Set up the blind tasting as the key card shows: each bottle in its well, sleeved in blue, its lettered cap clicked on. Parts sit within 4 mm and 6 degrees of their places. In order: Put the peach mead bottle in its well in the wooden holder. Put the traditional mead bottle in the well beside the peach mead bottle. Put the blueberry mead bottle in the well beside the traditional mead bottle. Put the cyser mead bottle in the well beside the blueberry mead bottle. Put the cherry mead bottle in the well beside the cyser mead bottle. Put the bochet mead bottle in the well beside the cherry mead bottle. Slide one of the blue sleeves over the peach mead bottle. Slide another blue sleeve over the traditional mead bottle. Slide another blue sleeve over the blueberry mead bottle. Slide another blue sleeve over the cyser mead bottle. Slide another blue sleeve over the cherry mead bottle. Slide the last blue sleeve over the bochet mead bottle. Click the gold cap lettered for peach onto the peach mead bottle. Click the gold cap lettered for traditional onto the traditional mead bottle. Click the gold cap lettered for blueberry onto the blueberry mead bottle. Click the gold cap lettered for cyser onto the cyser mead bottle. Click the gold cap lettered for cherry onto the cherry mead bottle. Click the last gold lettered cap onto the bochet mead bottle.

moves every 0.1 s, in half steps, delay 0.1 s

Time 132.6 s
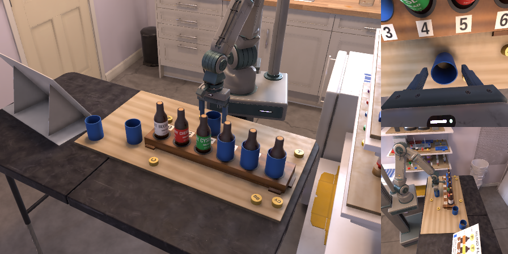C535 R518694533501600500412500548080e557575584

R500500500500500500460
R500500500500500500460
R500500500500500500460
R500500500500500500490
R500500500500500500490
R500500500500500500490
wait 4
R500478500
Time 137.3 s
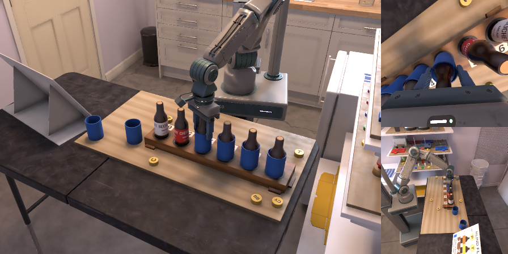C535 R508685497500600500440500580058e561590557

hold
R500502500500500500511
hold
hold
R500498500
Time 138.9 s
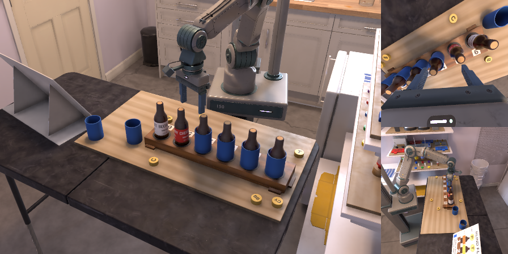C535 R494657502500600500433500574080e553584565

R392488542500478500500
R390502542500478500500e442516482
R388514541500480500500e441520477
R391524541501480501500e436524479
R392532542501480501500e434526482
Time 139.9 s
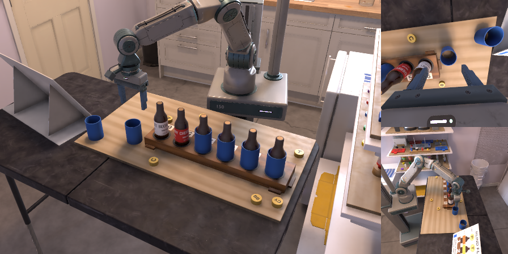C535 R445675521501600500412501548080e523596556

R489564506
R499538501
R500516500
hold
hold
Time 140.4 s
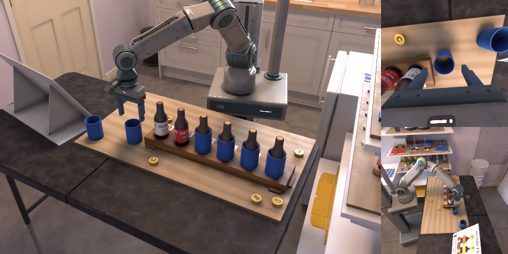C535 R444684521500600500412500548080e520599554

hold
R501516499
R501534499
R503544500
R501540501
R501530501
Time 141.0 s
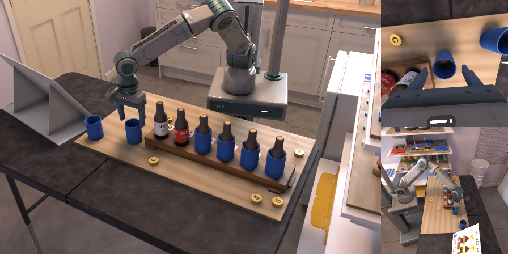C535 R444691521500600500412501548080e519601552

R500522500
hold
hold
hold
R500500500500500500460
R500500500500500500460
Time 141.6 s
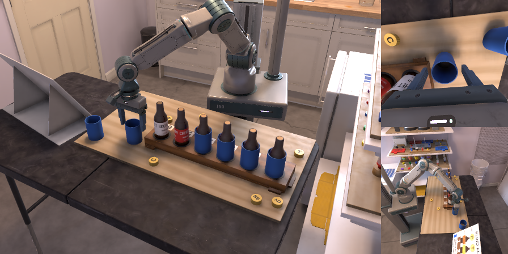C535 R444694521500600500412500548080e519602552

R500500500500500500460
R500500500500500500490
R500500500500500500490
R500500500500500500490
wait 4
R500478500
R500454500
R500424500e514480514
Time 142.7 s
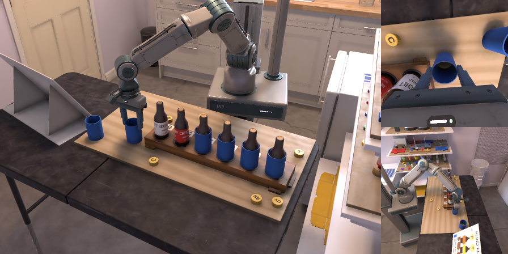C535 R444690521500600500412501548058e520600553

R500406500e516478516
R501394499
R506390500
R516390496
R531394489
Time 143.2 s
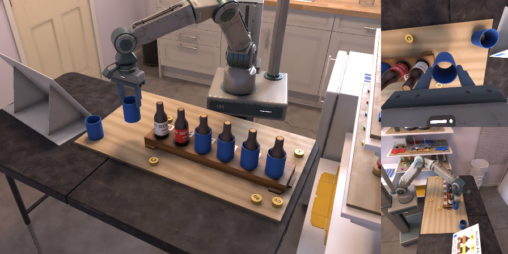C535 R445664521500600500412500548058e524593559

R551406483
R569420479
R588442472501498499500
R598460468e561474518
R605480466e562476520
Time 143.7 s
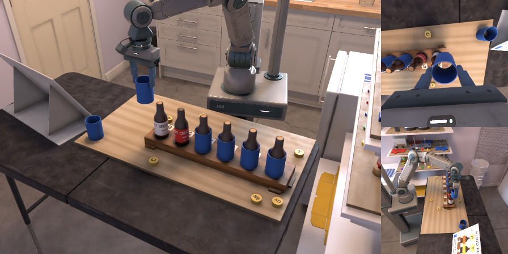C535 R464646515500600500412500547058e536586565

R605490466e559478523
R599498469e551482526
R588504472e541486521
R562516480e530492513
R537520489
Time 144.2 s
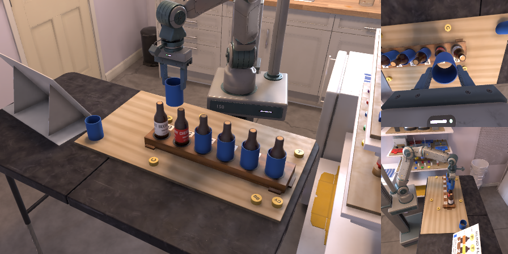C535 R487646508500600500412500547058e548581570

R516516496
hold
hold
hold
hold
R500516500
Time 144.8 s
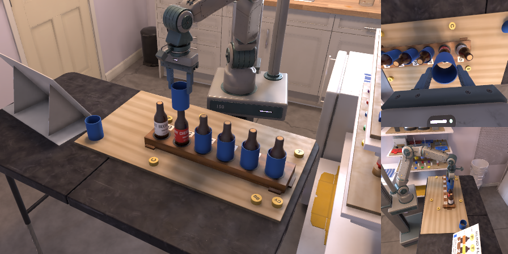C535 R489648507500600500412500547058e549581571

R499536501
R499556501499500501500
R499566501
R500566500
R500564500
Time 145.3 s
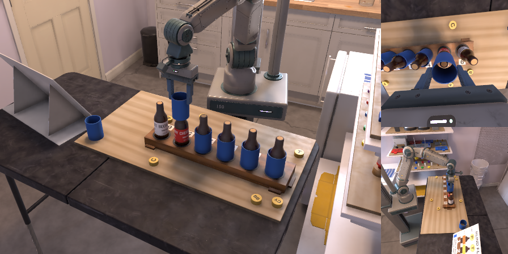C535 R489661507500600500412500547058e549582568

R500562500
R499564501
R500564500
R500562500e500516475
R499554501e501516476
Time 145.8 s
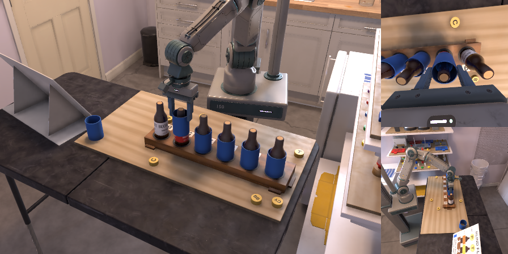C535 R489678507500600500412500547058e548586563

R499544501
R499532501
R499520501
R500510500
R500504500
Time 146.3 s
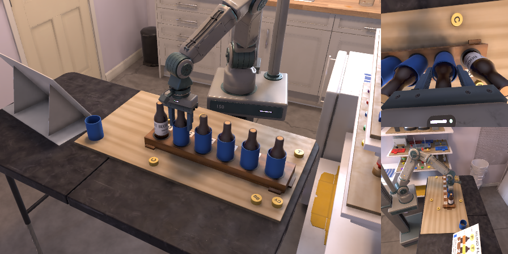C535 R489685507500600499412500547058e548588560

hold
hold
R500500500500502500511
hold
R500500500500500500500
hold
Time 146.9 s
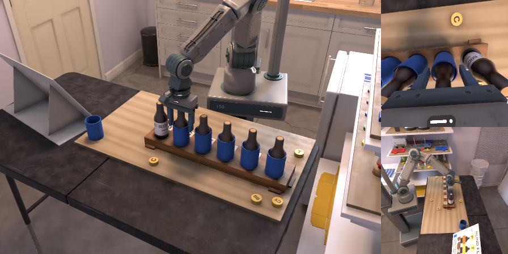C535 R489685507500600500412500548069e548588560

hold
R500498500
R500486500
R500466500
R497440500
R493416499
R479406496
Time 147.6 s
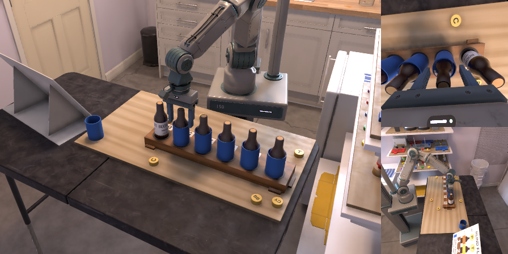C535 R488677507500600499412500548069e548585564

R462410496
R439438493
R417476490e458530460
R400510493500500500511
R391528501
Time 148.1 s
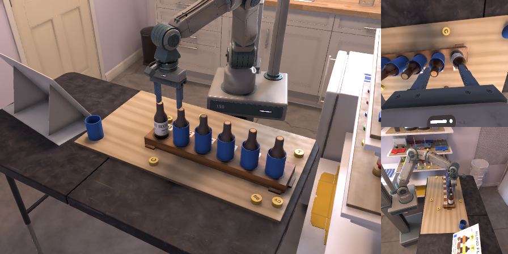C535 R474661505500600500412500548069e539589559

R391532513500500500500
R392534522
R394536530
R395536537
R398536539e426544491
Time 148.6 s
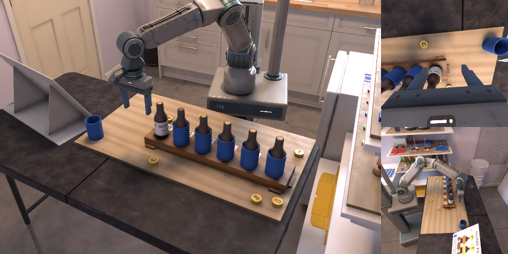C535 R447670510500600500412500548080e520600554

R400534541e426548494
R398534542
R400534544
R404534542
R411532538
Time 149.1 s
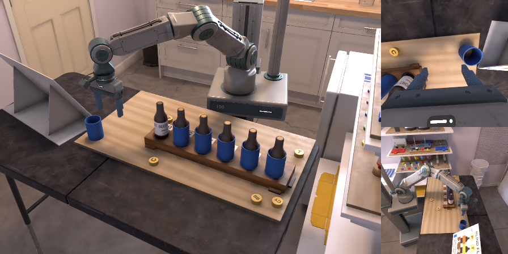C535 R421679521501600500412501548080e499613555

R425526532
R445520524
R467512513
hold
R497500503
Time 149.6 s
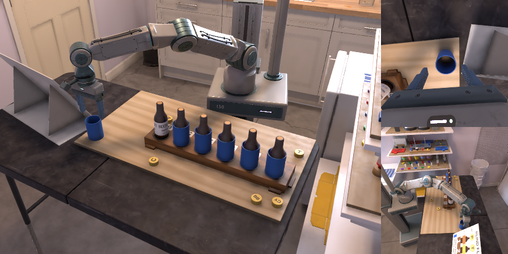C535 R406684527500600500412501548080e488622559

hold
hold
R500516500
R500534500
R500544500
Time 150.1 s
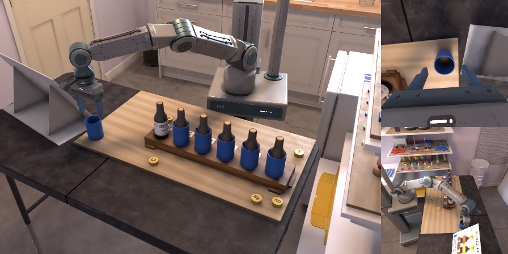C535 R406686527500600500412500548080e488622558

R500540500
R500530500
R500520500
R500510500
hold
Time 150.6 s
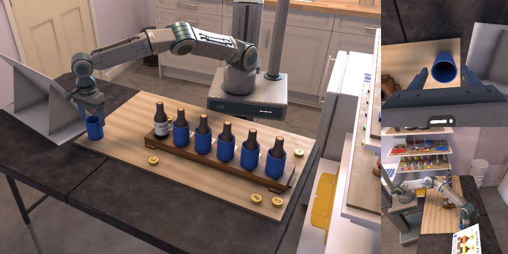C535 R406694527500600500412500548080e488624557

hold
R500500500501500499460
R500500500501500499460
R500500500500500500460
hold
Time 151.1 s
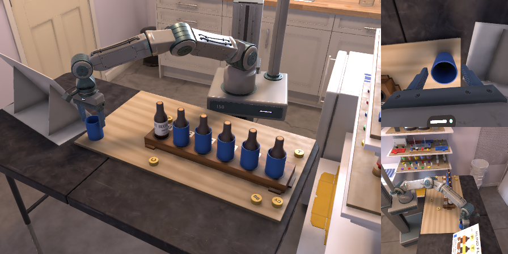C535 R406694527501600500412501548080e487625557

hold
R500500500500500500460
R500500500500500500490
R500500500500500500490
R500500500500500500490
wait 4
R500476500
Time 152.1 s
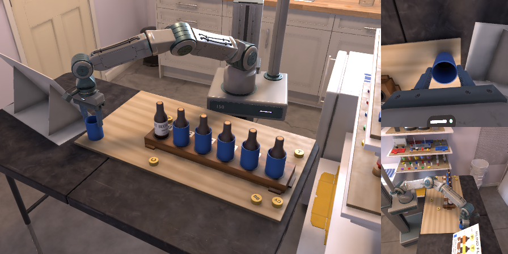C535 R406694527501600500412501548058e488624557

R501450499
R507418499e511476506
R518402499
R534396494
R550398493
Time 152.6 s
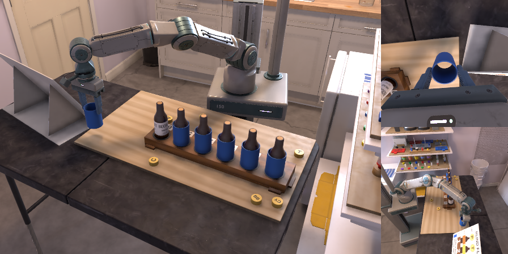C535 R409675526500600500412500548058e491617559

R569406490
R583418487
R598432485
R603444485
R609454485e595440507
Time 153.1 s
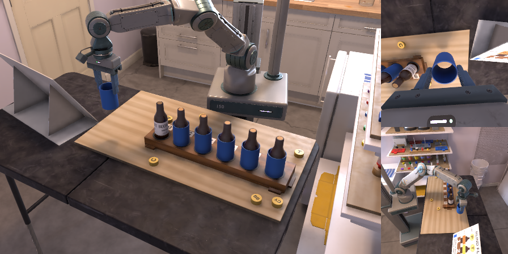C535 R431655523500600500412500548058e511599560

R610462483
R613468480
R612470482
R608476483
R598484485
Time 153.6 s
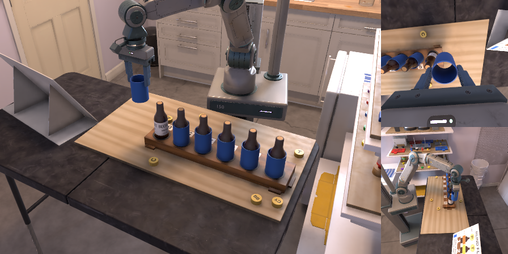C535 R459647519500600500412500548058e533586567

R574498489
R545510494
R520512497
hold
hold
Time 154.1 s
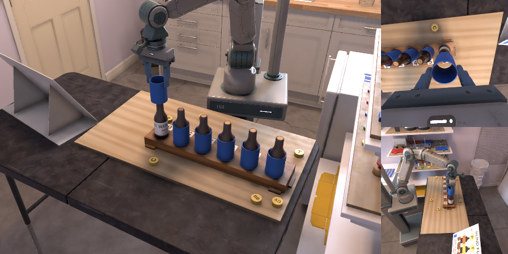C535 R470648517500600500412500548058e540582571

hold
R500520500
R501544501e506504489
R501566501
R500576500
R499576501
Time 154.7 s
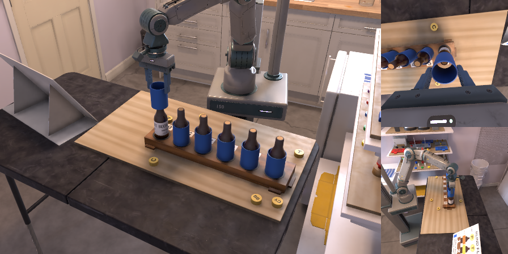C535 R470657517500600500412500548058e540583568

R499572501499500501500
R500572500
R500576500
R499572501
R499560501
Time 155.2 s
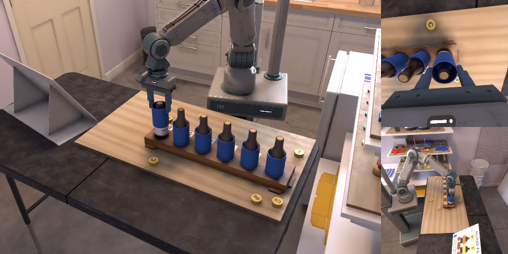C535 R470677517500600500412500548058e538587563

R500542503e500514480
R500526500e501510484
R500514500
hold
hold
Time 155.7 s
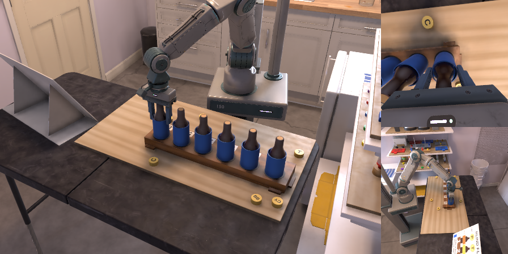C535 R470685517500600499412500547058e538589560

hold
R500500500500500500511
hold
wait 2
R500498500
hold
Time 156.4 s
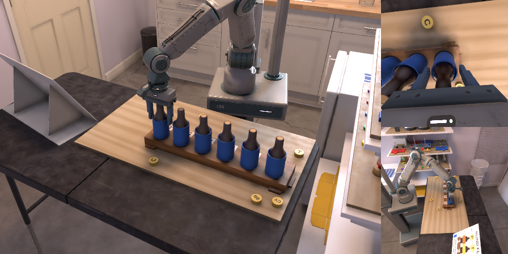C535 R470685518500600499412500548069e538589560

R500486500
R501466501
R511448511
R527438527
R549448547501500499486
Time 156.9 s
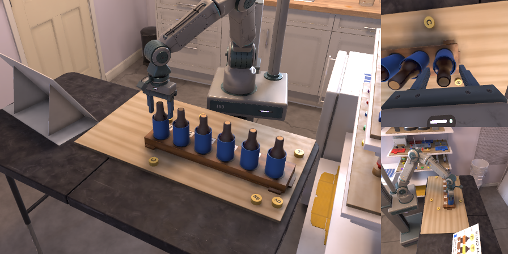C535 R472676520500600499412500548069e540585566

R568472565
R578498575
R580516578
R582526579
R583532578
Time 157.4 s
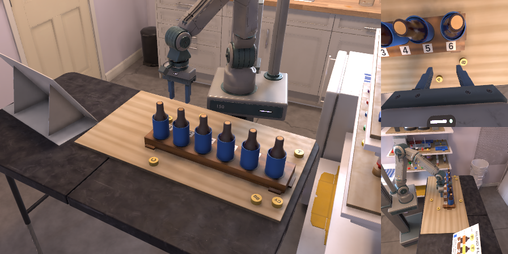C535 R491675538500600500412500548055e548573591

R578532575
R572530569
R559524557
R545518543
R528510526
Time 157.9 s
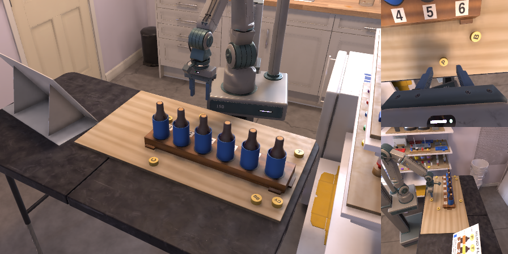C535 R508682554500600500412500548055e544570615

R511504511501500499500
hold
hold
hold
R500504500e497506503
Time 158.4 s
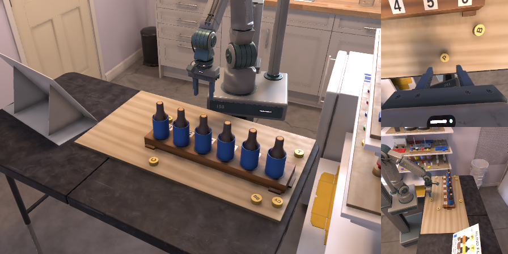C535 R509683556500600500412500548055e543570617

R500518500e497518503
R500534500e499534501
R500548500e501542496
R500554500e503546492
R500552500e501546493
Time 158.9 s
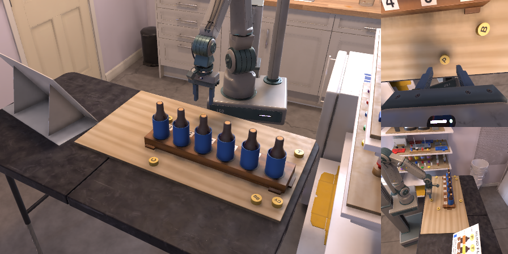C535 R509692556500600500412500548055e543579616

R500540500e499546504
R500524500e496538516
hold
hold
hold
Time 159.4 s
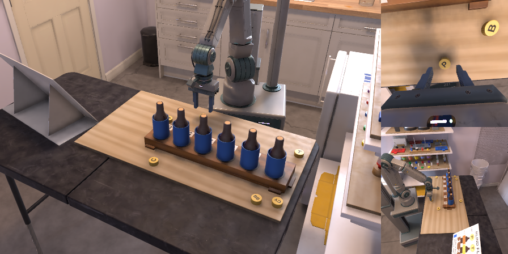C535 R509697556500600500412500548055e543586617

hold
hold
R499520501
R497538500
R499546499
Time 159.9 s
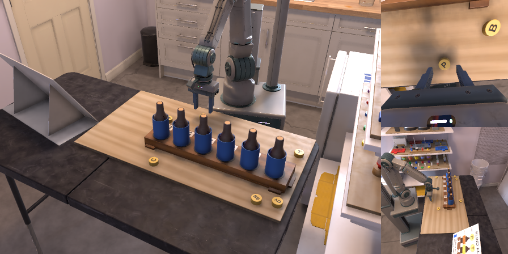C535 R509701556500600500412500548055e544586613

R499542499
R499534501
R499524501
R499512501
hold
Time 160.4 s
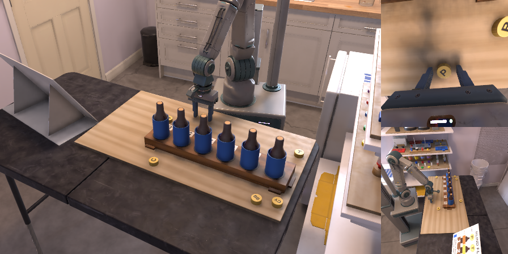C535 R509709556500600500412500548055e547586602

hold
R500500500500500500460
R500500500500500500460
R500500500500500500462
hold
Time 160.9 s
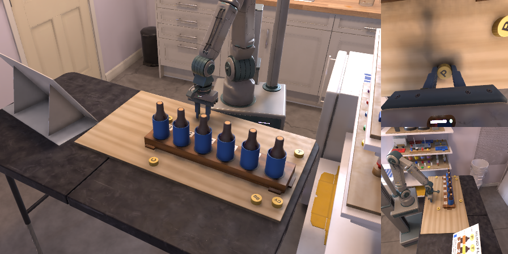C535 R509709556500600500412500548032e547586602

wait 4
R503478497
R504456493
R513434479
R524426459
R540432435
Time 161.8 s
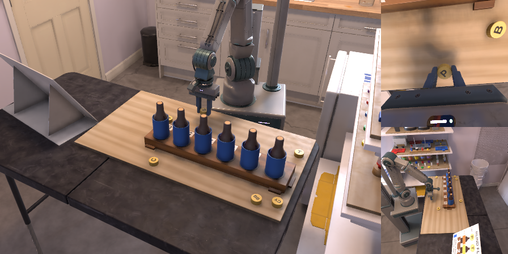C535 R511697552500600500412500548032e544586614

R550444422
R554454412
R555458408
R555458408
R557458410
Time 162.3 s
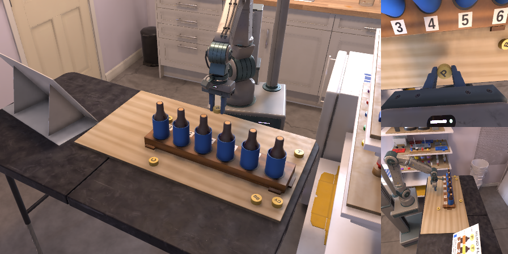C535 R525684530500600501412500548032e549586604

R557458410
R555460408
R555460408
R554458410e541518436
R555458411e543522435
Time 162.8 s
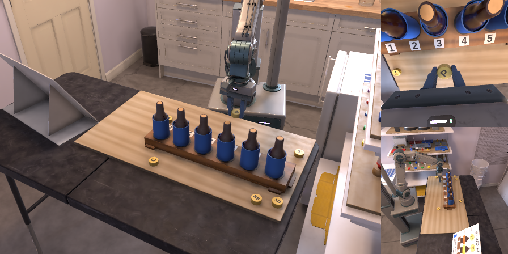C535 R539674507500600501412500548032e558589588

R557458410
R554460410
R552458408
R554458410
R554460410
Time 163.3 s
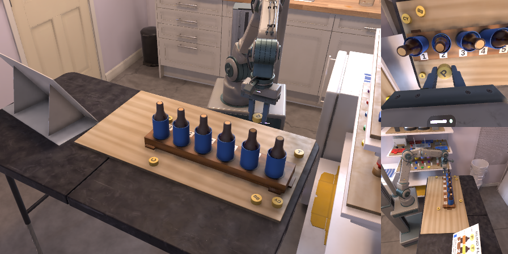C535 R553663484500600501412500548032e567598570

R551462415
R545466424
R534474443
R523482460
R511490480
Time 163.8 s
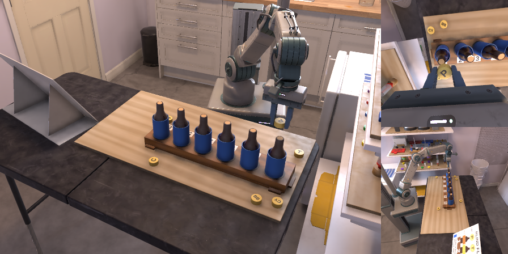C535 R564655467500600501412500548032e569610553

hold
hold
hold
hold
R499514501499500501500
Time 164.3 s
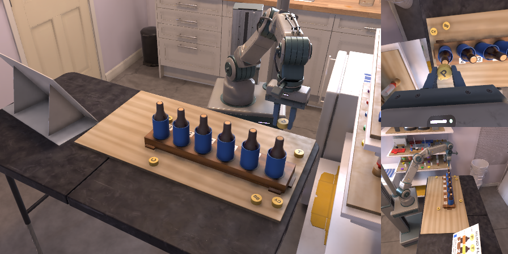C535 R565655466500600500412500548032e569611552

R497530503
R497540503
R499542501501500501500
R500538503
R501532501
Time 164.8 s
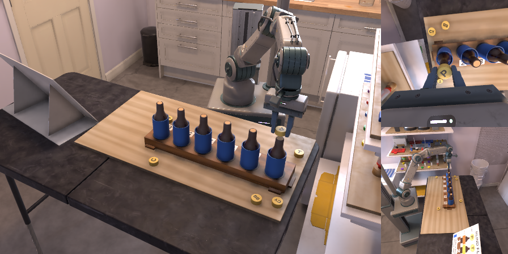C535 R564664467499600501412499548032e571610554

R499524501
R499524501
R500522500
R500520500e508504500
R500514500e508504500
